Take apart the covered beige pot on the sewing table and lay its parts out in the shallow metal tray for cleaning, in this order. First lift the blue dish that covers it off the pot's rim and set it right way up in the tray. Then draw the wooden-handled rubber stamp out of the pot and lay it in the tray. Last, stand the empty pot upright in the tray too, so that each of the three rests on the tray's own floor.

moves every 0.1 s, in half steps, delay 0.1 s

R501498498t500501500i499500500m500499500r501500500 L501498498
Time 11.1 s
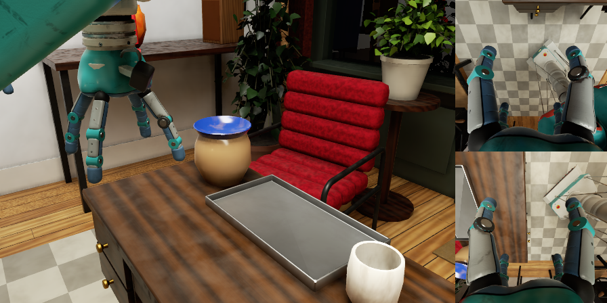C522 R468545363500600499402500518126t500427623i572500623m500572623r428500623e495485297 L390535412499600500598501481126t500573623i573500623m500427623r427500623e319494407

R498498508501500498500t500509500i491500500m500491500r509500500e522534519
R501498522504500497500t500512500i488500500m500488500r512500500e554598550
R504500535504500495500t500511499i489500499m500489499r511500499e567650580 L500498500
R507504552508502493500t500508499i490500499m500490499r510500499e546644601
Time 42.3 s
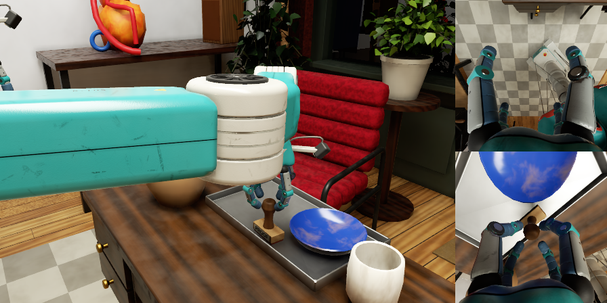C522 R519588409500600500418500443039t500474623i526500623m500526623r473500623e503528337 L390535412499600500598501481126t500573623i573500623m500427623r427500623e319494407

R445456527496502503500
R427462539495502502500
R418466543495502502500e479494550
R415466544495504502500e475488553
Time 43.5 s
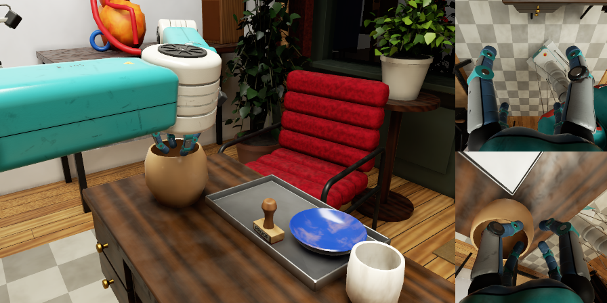C522 R473572434498600491414494449039t500474623i526500623m500526623r473500623e486525366 L390535412499600500598501481126t500573623i573500623m500427623r427500623e319494407

R480498510
hold
R499498497
hold
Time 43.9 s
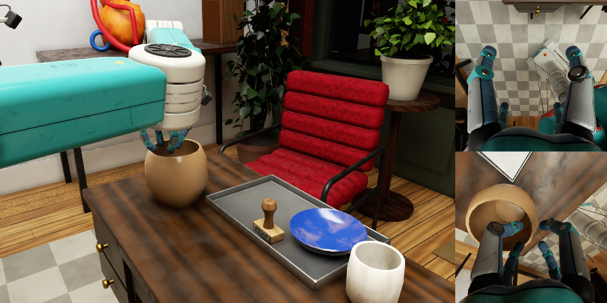C522 R467572437498599490414493450039t500474623i526500623m500526623r473500623e481526370 L390535412499600500598501481126t500573623i573500623m500427623r427500623e319494407

R499500497
R501514494
R500528491
R500532491
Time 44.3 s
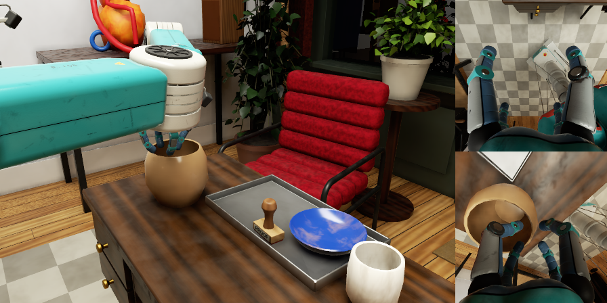C522 R467574437497599490414493450039t500474623i526500623m500526623r473500623e482527370 L390535412499600499598501481126t500573623i573500623m500427623r427500623e319494407

R498528490
R496524489
R498520490
R499512493
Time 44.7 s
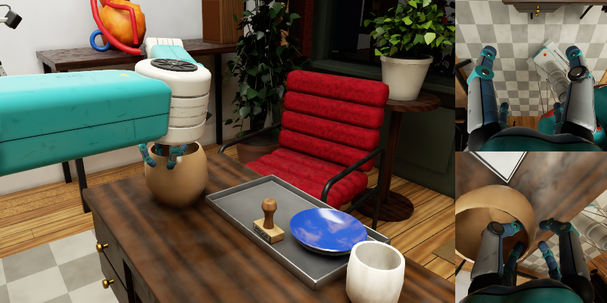C522 R467581435497599490414493450039t500474623i526500623m500526623r473500623e483530368 L390535412499600499598501481126t500573623i573500623m500427623r427500623e319494407

hold
hold
Rt500505500i495500500m500496500r504500500
Rt500506500
Rt500506500i494500500m500496500r504500500
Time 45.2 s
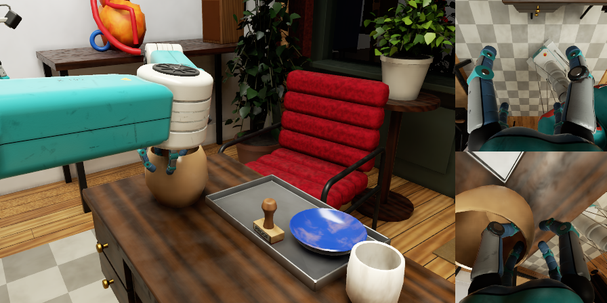C522 R467583434497599490414493450038t500475624i526500623m500526623r474500623e484531368 L390535412499600499598501481126t500573623i573500623m500427623r427500623e319494407

Rt500506499i494500499m500495500r505500500
Rt500506499i494500499
Rt500506500i495500500m500495500r505500500
Rt500505500i496500500m500495500r505500500
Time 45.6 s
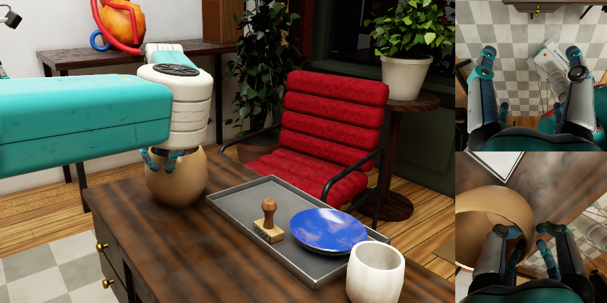C522 R467583434497599490414493450026t500482623i519500623m500521623r479500623e484531368 L390535412499600499598501481126t500573623i573500623m500427623r427500623e319494407

Rt500506500i496500500m500495500r505500500
Rt500506499i495500500m500495500r505500500
Rt500507499i495500500m500495500r505500500
Rt500507499i495500500m500499500r505500500
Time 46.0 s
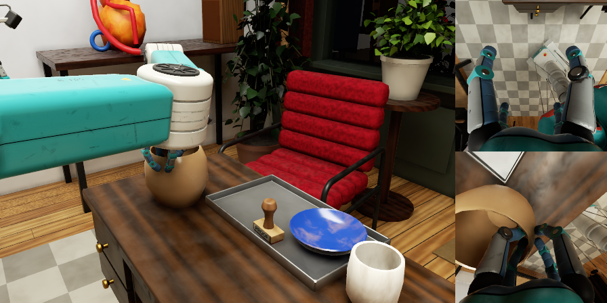C522 R467583434497599490414493450015t500487624i514500623m500516623r485500623e484531368 L390535412499600499598501481126t500573623i573500623m500427623r427500623e319494407

Rt500507499i499500500m500500499r505500500
Rt500507499i500500499r505500500
Rt500508498r506500499
Rt500507498r506500499
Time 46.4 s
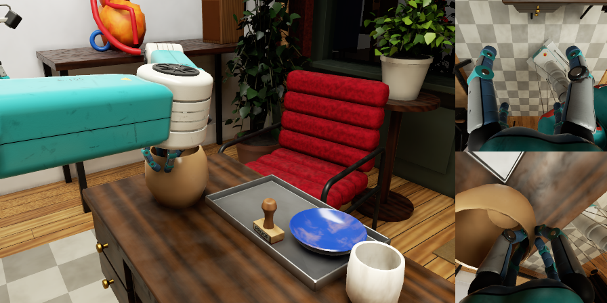C522 R467583434497599490414492449013t500490625i513500624m500516624r490500623e484531368 L390535412499600499598501481126t500573623i573500623m500427623r427500623e319494407

Rr506500500
Rt500508495i492500496m500492496r507500496
Rt500517489i480500488m500480489r518500487
Rt500524483i471500480m500471481r527500477
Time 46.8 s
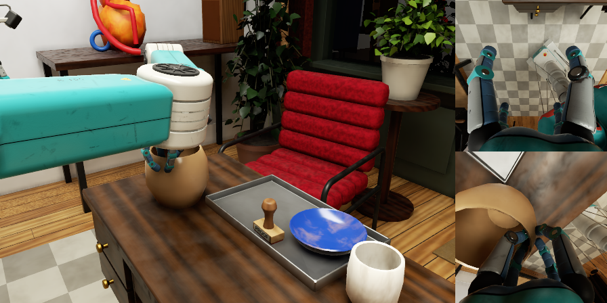C522 R467583434497599490414492449010t500493625i513500623m500516623r494500623e484531368 L390535412499600499598501481126t500573623i573500623m500427623r427500623e319494407

Rt500525482i469500477m500470479r527500476
R500492500
R500474500t500519488i477500485m500478487r520500485
R503454499i476500485
